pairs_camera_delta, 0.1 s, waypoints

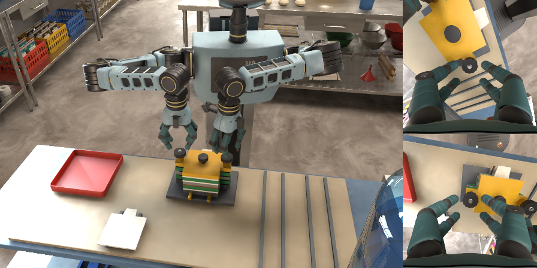R -69 24 1120, 1 79 62, 100 1 -2, 38, tips 19 -27 131, 19 27 131, -19 27 131, -19 -27 131. L 78 39 1099, 1 79 61, 61 -49 62, 38, tips 19 27 131, 19 -27 131, -19 -27 131, -19 27 131. Base. Camera 897, -1 -79 -61

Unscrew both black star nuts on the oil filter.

R: position x=+0 y=+25 z=+17 rotation rx=-0.1 ry=-0.4 rz=-0.5 grip=+1 thumb thumb_x=+0 thumb_y=+1 thumb_z=+0 index index_x=+0 index_y=+0 index_z=+0 middle middle_x=+0 middle_y=+0 middle_z=+0 ring ring_x=+0 ring_y=+0 ring_z=+0 | L: position x=+0 y=+22 z=+17 rotation rx=-0.2 ry=+7.1 rz=+5.7 grip=-1 thumb thumb_x=+0 thumb_y=+0 thumb_z=+0 index index_x=+0 index_y=+0 index_z=+0 middle middle_x=+0 middle_y=+0 middle_z=+0 ring ring_x=+0 ring_y=+1 ring_z=+0 | base forward=+0 left=+0 turn_left=+0.0
